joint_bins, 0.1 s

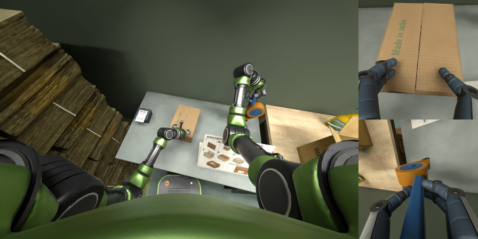R joints 12 33 84 -64 -103 -112, 600 -480 362, -6 -36 -93, 22 91 -36, 16, tips 0 -17 145, 12 15 146, -12 16 146. L joints -26 -9 102 39 -58 70, 493 -20 144, 63 -15 -76, -31 -95 -7, 83, tips 0 50 145, 12 -49 147, -12 -53 146. Torso joints 754. Base. Head 0 60. Camera 99 -1 963, 50 0 -87, 0 -100 0

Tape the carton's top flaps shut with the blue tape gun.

124 130 123 135 133 124 3 128 128 128 128 128 128 128 128 128 128 128 127 128 131 129 168 128 128 128 128 128 128 128 128 128 128 128 128 128 128 128
